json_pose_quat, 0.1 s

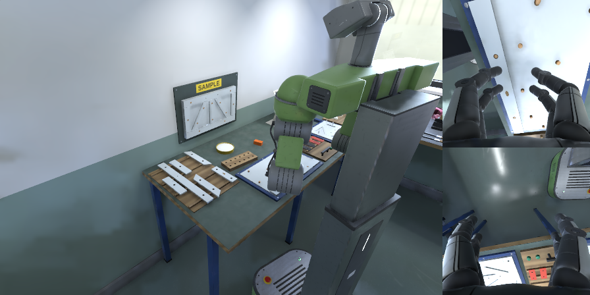R 149 -597 132, 0 0 -100, 0 100 0, 126, tips 18 -74 147, 18 74 147, -18 74 147, -18 -74 147. L 297 -36 83, 0 0 -100, 100 0 0, 49, tips 18 33 146, 18 -32 147, -18 -32 146, -18 33 147. Base. Camera -408 765 809, 74 -44 -51, -51 -86 0
{"right": {"position": [0.149, -0.597, 0.132], "rotation": [0.000, 0.000, -1.000, 0.002], "gripper": 0.126, "thumb": [0.018, -0.074, 0.147], "index": [0.018, 0.074, 0.147], "middle": [-0.018, 0.074, 0.147], "ring": [-0.018, -0.074, 0.147]}, "left": {"position": [0.297, -0.036, 0.083], "rotation": [0.003, -0.707, -0.708, 0.001], "gripper": 0.049, "thumb": [0.018, 0.033, 0.146], "index": [0.018, -0.032, 0.147], "middle": [-0.018, -0.032, 0.146], "ring": [-0.018, 0.033, 0.147]}, "base": [0.000, 0.000, 0.000]}

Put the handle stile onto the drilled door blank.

{"right": {"position": [0.150, -0.599, 0.130], "rotation": [0.001, 0.000, -1.000, 0.000]}, "left": {"position": [0.298, -0.038, 0.083], "rotation": [0.003, -0.707, -0.707, 0.000], "index": [0.018, -0.033, 0.147], "middle": [-0.018, -0.033, 0.146]}, "base": [0.008, 0.025, -0.043]}
